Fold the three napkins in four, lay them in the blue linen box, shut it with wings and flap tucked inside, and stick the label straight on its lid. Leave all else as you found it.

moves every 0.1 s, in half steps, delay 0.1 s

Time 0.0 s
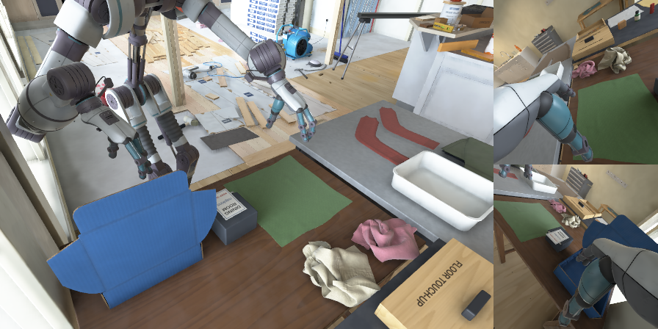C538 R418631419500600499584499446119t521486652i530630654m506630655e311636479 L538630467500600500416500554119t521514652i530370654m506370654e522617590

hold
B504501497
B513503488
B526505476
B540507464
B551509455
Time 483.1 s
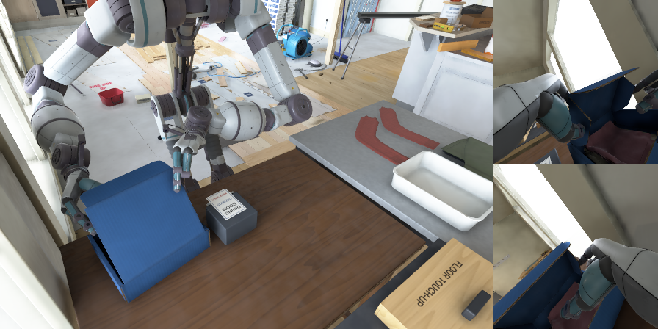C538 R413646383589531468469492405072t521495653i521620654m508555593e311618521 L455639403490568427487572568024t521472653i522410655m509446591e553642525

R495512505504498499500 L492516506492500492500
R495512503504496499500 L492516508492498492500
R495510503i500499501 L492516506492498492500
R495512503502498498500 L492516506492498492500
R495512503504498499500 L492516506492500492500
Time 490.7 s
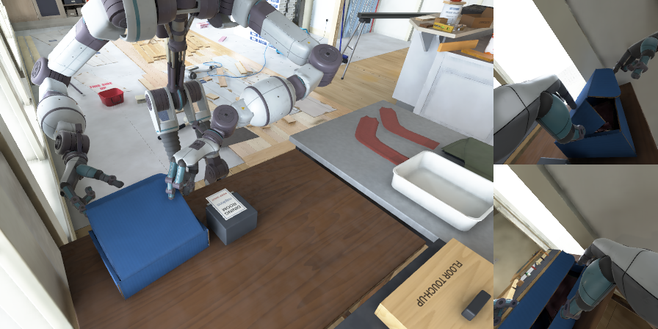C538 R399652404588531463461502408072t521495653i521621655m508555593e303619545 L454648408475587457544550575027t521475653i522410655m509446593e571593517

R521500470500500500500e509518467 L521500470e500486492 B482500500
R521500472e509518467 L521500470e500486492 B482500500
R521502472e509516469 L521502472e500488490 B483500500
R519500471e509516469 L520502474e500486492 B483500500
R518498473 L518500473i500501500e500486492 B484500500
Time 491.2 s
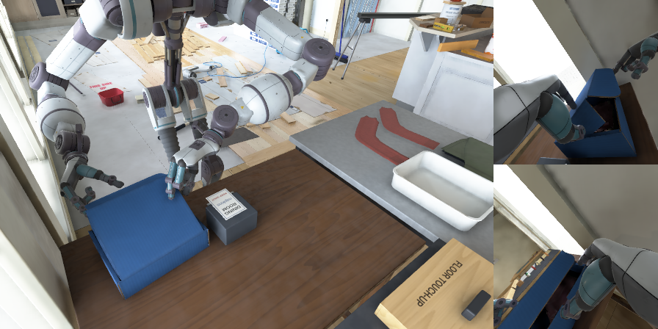C538 R399652404588531463461502408072t521495653i521621655m508555593e300624545 L454648408475587457544550575027t521475653i522410655m509446593e566589522

R517500477 L518500475i500501500e498488491 B484500500
R517502477 L515502477i500500499e498490491 B485500500
R515500479 L515500479i500499500e497490493 B487500500
R515500481 L515502481e497490493 B488500499
R514500483 L515500481e499490494 B489500499
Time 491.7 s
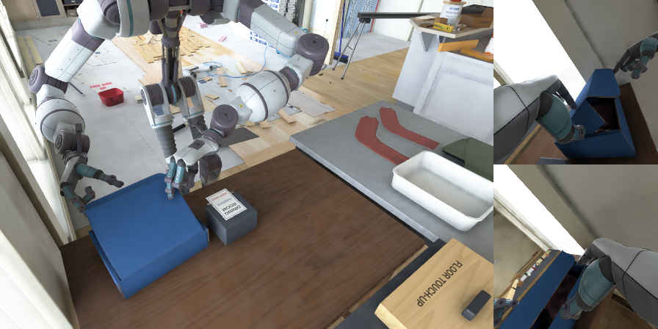C538 R398652405588531463461502408072t521495653i521621655m508555593e298627544 L454648408475587457544550575027t521475653i522409655m509446593e561586526

R512502484 L512502484i500501500e499492494 B490500500
R509500486 L509500488e499494494 B492500500
R507500489 L508500490e499494496 B494500500
R504500491 L506502491e498496498 B495500500
R504500493 Le498496498 B496500500
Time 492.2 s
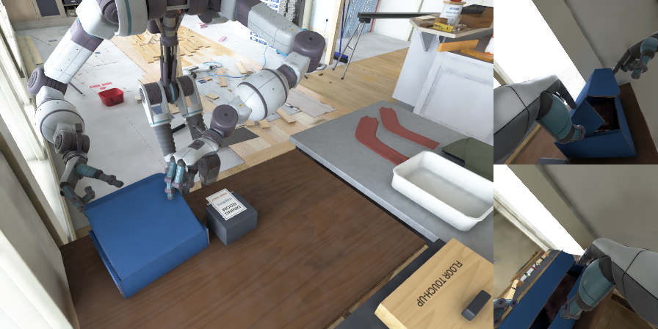C538 R398652405588531463461502408072t521495653i521621655m508555593e296629543 L454648408475587457544550575027t521475653i522409655m509446593e558584528

hold
L500500500
Li500502500
hold
hold
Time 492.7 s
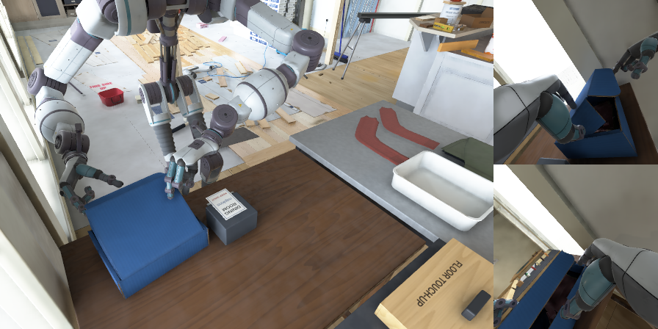C538 R398652405588531463461502408072t521495653i521621655m508555593e296629543 L453648408475587457544550575027t521475653i522409655m509446593e557584529

hold
R496500509500504502500
R492498517500510502500 L500500500
R492498525499514504500
R494494525501516504500
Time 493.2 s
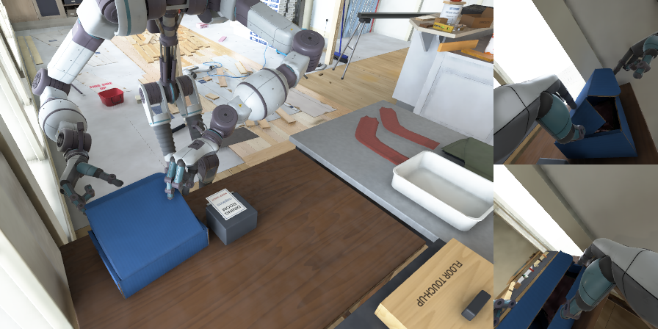C538 R397652406586532459457501410072t521495653i521621655m508555593e298631547 L453648408475587457544550575027t521475653i522410655m509446593e557584529

R497492522501518504500
R502484517503522507500 Li500501499
R511470515504524509500 L498504500
R520454513506526510500e565548519 L500504502
R524454513506526510500e568548507 L499506504
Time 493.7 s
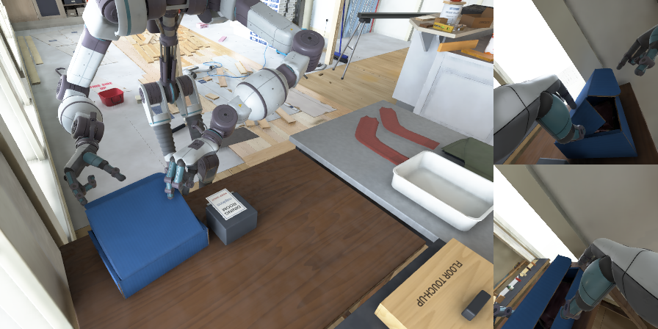C538 R397648411575537446441500419072t521495653i521621655m508555593e311642560 L453648408475587457544550575027t521475653i522410654m509446593e557584529

R526464514506524510500e576550501 L497506503i500501500
R532482511508520508500e579550495 L498508502
R540490503508518508500e577546485 L498504500
R546496498507514506500e573540477
R544500496505512505500
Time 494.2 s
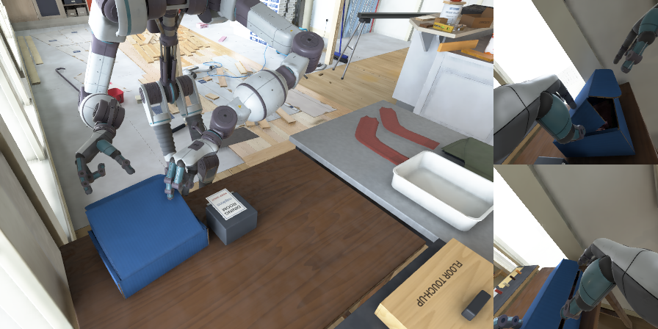C538 R404641413561546435427500432072t521495653i521621655m508555593e329654559 L453649409475587457544550575027t521475653i522409654m509446593e557585529

R540502497505508505500 L500504502
R534498495503508505500 Li500501501
R521500499503504503500
hold
R500500500
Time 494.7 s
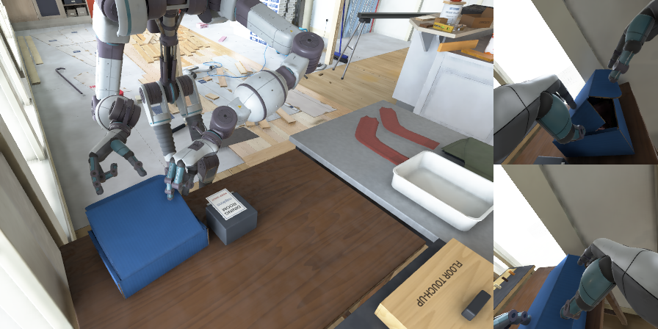C538 R412642412555550433423500437072t521495653i521621655m508555593e344661555 L453649409475587457544550575027t521475653i522409655m509446593e557586529

hold
hold
R502504498
R503506497
R503508497 Li500501499
